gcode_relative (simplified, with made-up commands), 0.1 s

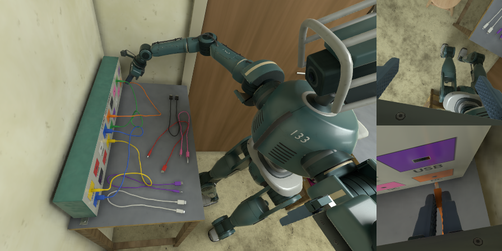R 494 -650 66, 47 -12 -87, -24 -97 1, 10. L 340 280 445, 0 0 -100, 0 -100 0, 110. Base. Camera 560 215 740, -33 -56 -76, -93 34 15

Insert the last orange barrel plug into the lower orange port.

T1 G91 G1 X2.0 Y0.2 Z-0.9 A0.0 B0.0 C0.0 S0.2
